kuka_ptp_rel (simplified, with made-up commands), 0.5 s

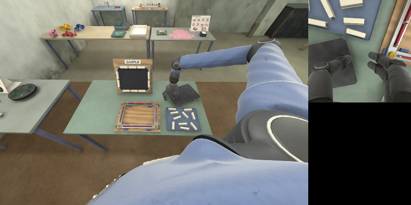R joints 83 61 -107 107 -68 -9 59, 654 -427 104, 0 3 -100, 25 97 2, 47, tips 0 -35 176, 15 34 178, -15 34 178. Torso joints 914. Base. Camera 125 -38 872, 56 -23 -80, -39 -92 0

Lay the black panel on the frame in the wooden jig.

GRIP(46.9)
SET_base({forward -34.8, left -88.2, turn_left 5.53})
